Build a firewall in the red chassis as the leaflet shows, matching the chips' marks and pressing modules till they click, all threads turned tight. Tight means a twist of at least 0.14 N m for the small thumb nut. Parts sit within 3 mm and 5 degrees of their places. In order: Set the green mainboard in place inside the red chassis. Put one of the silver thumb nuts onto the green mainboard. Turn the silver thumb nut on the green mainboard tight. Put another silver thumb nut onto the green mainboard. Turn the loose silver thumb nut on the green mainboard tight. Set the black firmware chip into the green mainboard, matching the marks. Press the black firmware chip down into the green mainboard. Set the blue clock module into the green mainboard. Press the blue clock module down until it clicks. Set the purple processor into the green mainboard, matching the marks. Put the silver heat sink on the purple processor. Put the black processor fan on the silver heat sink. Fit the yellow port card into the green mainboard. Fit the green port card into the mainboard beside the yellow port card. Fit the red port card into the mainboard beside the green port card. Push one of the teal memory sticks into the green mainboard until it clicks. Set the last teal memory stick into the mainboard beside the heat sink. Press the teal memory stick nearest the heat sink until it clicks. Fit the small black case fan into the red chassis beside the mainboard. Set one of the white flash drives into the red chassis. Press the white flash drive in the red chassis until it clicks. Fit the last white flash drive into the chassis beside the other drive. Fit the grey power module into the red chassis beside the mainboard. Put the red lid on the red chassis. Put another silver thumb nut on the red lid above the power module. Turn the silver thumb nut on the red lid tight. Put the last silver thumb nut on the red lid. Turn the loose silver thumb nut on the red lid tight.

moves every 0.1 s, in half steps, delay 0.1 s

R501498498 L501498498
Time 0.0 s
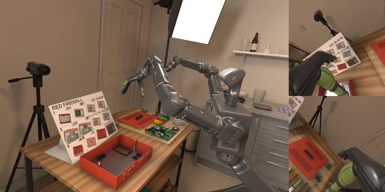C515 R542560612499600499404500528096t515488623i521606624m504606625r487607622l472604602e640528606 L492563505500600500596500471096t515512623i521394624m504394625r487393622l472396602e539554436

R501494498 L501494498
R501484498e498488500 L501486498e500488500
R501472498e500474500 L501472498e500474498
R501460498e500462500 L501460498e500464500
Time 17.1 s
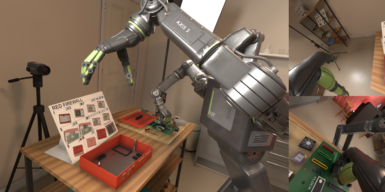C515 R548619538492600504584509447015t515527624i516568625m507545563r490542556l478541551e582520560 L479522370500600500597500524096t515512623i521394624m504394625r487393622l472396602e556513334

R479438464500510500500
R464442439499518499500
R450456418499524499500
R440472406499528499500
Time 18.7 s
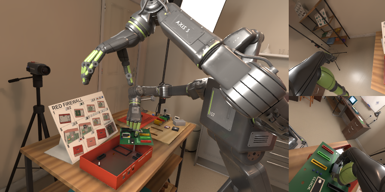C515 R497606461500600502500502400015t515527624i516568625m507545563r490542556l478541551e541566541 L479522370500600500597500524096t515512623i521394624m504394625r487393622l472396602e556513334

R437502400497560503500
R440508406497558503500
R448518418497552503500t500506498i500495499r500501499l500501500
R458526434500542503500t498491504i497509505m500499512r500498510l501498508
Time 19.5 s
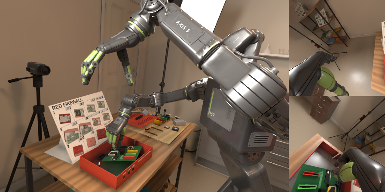C515 R481611436500600500449500414001t515536625i516560626m507544574r490540566l479539559e529575522 L479522370500600500597500524096t515512623i521394624m504394625r487393622l472396602e556513334

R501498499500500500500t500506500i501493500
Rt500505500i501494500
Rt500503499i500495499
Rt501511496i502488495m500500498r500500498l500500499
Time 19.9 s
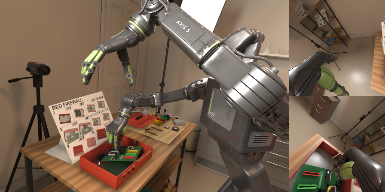C515 R481611436500600500449500414000t515541625i516554626m507544574r490540566l479539560e529575522 L479522370500600500597500524096t515512623i521394624m504394625r487393622l472396602e556513334

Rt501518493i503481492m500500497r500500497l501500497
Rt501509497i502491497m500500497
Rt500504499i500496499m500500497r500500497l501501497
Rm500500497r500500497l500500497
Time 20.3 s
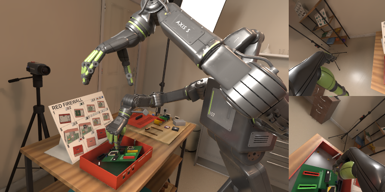C515 R481611436500600500449500414000t515543624i518553626m507544571r490540563l479539557e529575522 L479522370500600500597500524096t515512623i521394624m504394625r487393622l472396602e556513334

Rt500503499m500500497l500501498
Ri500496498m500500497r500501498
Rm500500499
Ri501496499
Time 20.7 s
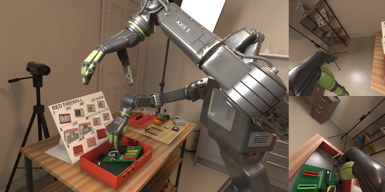C515 R481611436500600500449500414000t515542624i517553625m507544568r490541561l479540555e529575522 L479522370500600500597500524096t515512623i521394624m504394625r487393622l472396602e556513334

Ri501496499r500501500
hold
R505488510497496497500t500501499i500498499
R508474524493486493500t500490500i499509501m500500503r500500502l500500502
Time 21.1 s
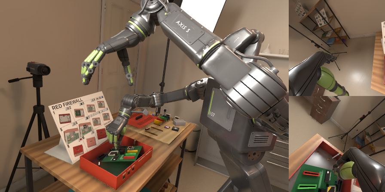C515 R481610436501600499450500413000t515542624i517553626m507544568r490541561l479540555e529575523 L479522370500600500597500524096t515512623i521394624m504394625r487393622l472396602e556513334

R513472545487474488500t500479500i498520501m500500505l500499504
R518486569481462479500t500477500i498523500m500500506l500499504
R518514574481460477500i499516499m500500502r500500502
R515546557482468481500m500500502r500500502l500500502
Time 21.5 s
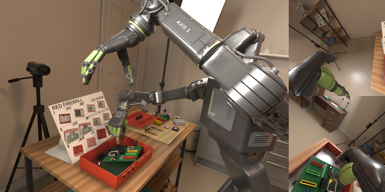C515 R484608449515598489472494404024t514520624i515575626m507544574r490541563l478539559e534573531 L480522370500600500597500524096t515512623i521394624m504394625r487393622l472396602e556513334

R510562534490480488500r500500502
R506558514497490494500r500500502
R504538501
R504516498501500499500t501501501i500499500r500499501
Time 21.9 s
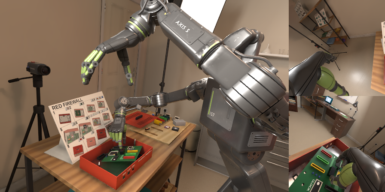C515 R486620453522597486481490402028t514517624i515577626m507544575r490541565l478539560e536578530 L479522370500600500597500524096t515512623i521394624m504394625r487393622l472396602e556513334

R503502500
hold
hold
R501510499
R500522497499500501500
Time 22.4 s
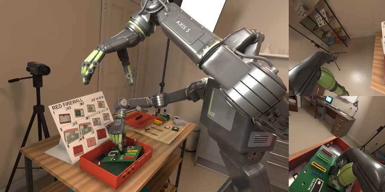C515 R486620453522596486481490402027t515518625i515576626m507544575r490540566l478539560e536578530 L479522370500600500597500524096t515512623i521394624m504394625r487393622l472396602e556513334

R501528499
R503522500
R503512500
hold
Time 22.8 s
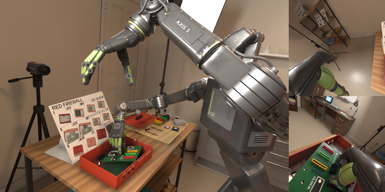C515 R486626453522596486481490402027t515518625i515576626m507544575r490540566l478539560e537580529 L479522370500600500597500524096t515512623i521394624m504394625r487393622l472396602e556513334

R501498499
hold
Rt500506500i500494500
hold
Rt500506500i500494500
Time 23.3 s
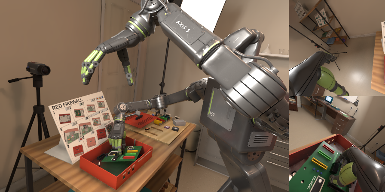C515 R485626453522596486481490402021t515522625i515572626m507544575r490540566l478539560e537580529 L479522370500600500597500524096t515512623i521394624m504394625r487393622l472396602e556513334

Rt500506500i500494500
Rt500506500i500494500
R503498500t500502499i500498499
Rt500509497i501491497m500500499r500500499l501500499
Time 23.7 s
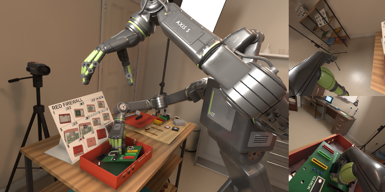C515 R485626453522596486481490402016t515525625i515569626m507544575r490540566l478539560e537580529 L479522370500600500597500524096t515512623i521394624m504394625r487393622l472396602e556513334

Rt501517495i502484495m500500497r500500497l501500497
Rt502522494i503479494
R501492499t502521494i503480494m500500497r500500497
R501488499m500500497r500500497l501500497
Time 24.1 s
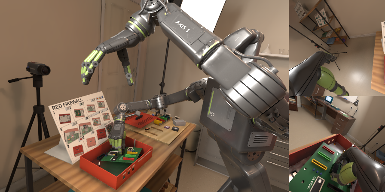C515 R485627453522596486481490402015t515526625i515567625m507544572r490540563l479539557e537580529 L479522370500600500597500524096t515512623i521394624m504394625r487393622l472396602e556513334

R501484499m500500497
R504480498m500500497r500500497
R504468498m500500497r500500497l500500498
R501454499
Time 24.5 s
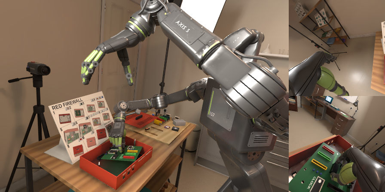C515 R486623453522597486481490402015t515526625i515567625m507544568r490540560l479539554e537579529 L479522370500600500597500524096t515512623i521394624m504394625r487393622l472396602e556513334

R501446499m500500497r500501498l500500498
R503444500
R503448500m500500497r500501498l500501498
R501454499
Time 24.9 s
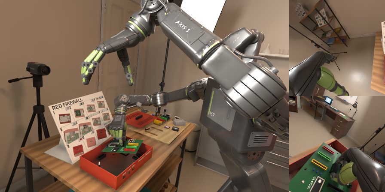C515 R486612453522597486481490402015t515526624i515567625m507544565r490541558l479540552e535575531 L479522370500600500597500524096t515512623i521394624m504394625r487393622l472396602e556513334

R503472497
Rm500501499r499502499l500501499
hold
hold
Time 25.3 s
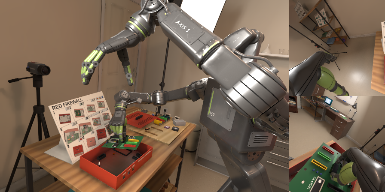C515 R486609453522597486481490402015t515526624i515567625m507545563r490542556l478541551e535574531 L479522370500600500597500524096t515512623i521394624m504394625r487393622l472396602e556513334

R503496500
hold
R504496501
hold
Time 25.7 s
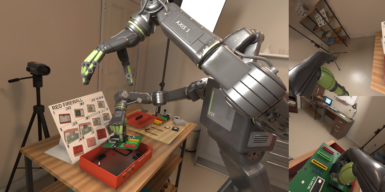C515 R486609453522596486481490402015t515526624i515567625m507545563r490542556l478541551e535574531 L479522370500600500597500524096t515512623i521394624m504394625r487393622l472396602e556513334

hold
hold
R499500486503508503500
R495504473507514504500
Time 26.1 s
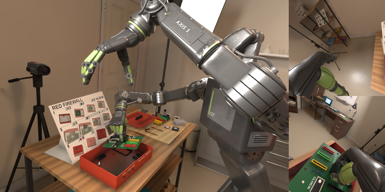C515 R485609452521597486479490403015t515526624i515567625m507545563r490542556l478541551e535574531 L479522370500600500597500524096t515512623i521394624m504394625r487393622l472396602e556513334

R492506465509516505500
R490506461507520507500
R491510459509522508500e487500482
R491508459510520507500e484498479
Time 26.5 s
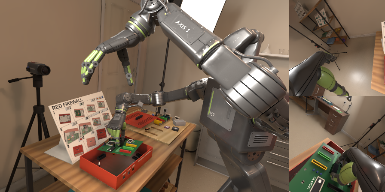C515 R483612445515598490465496406015t515526624i515567625m507545563r490542556l478541551e533575528 L479522370500600500597500524096t515512623i521394624m504394625r487393622l472396602e556513334

R491508459510520507500
R491508459509520505500
R492506465507518507500
R495504473506514505500
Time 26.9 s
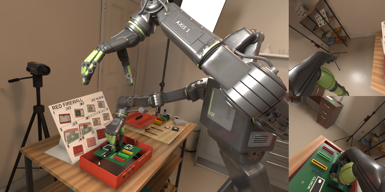C515 R480614436510599495452500412015t515526624i515567625m507545563r490542556l478541551e529576522 L479522370500600500597500524096t515512623i521394624m504394625r487393622l472396602e556513334

R499502486503508503500
hold
hold
R503512503503500503500
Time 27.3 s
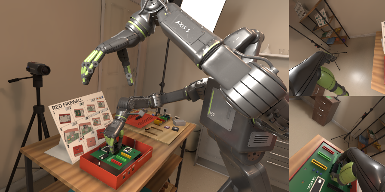C515 R480615435509599495449501414015t515526624i515567625m507545563r490542556l478541551e529576521 L479522370500600500597500524096t515512623i521394624m504394625r487393622l472396602e556513334

R504528501
R503538500501498501500
R503538500500498503500
R503536500
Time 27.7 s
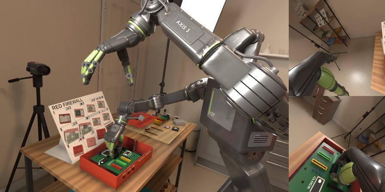C515 R480623435507600497450501413015t515526624i515567625m507545563r490542556l478541551e530579520 L479522370500600500597500524096t515512623i521394624m504394625r487393622l472396602e556513334

R503528500
R503514500
hold
R501496499
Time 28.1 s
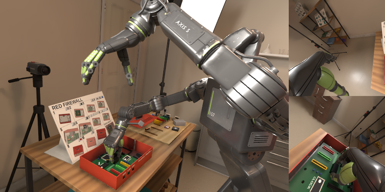C515 R480627435507600497450501413015t515526624i515567625m507545563r490542556l478541551e531581520 L479522370500600500597500524096t515512623i521394624m504394625r487393622l472396602e556513334

hold
hold
R501498499
R501500499500502500500
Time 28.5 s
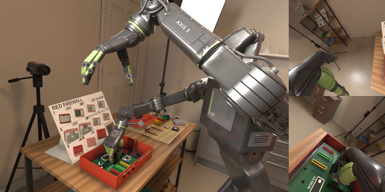C515 R480627435507600497450501413015t515526624i515567625m507545563r490542556l478541551e531581520 L479522370500600500597500524096t515512623i521394624m504394625r487393622l472396602e556513334

R503502500
R503502500
R503502500
R501504499
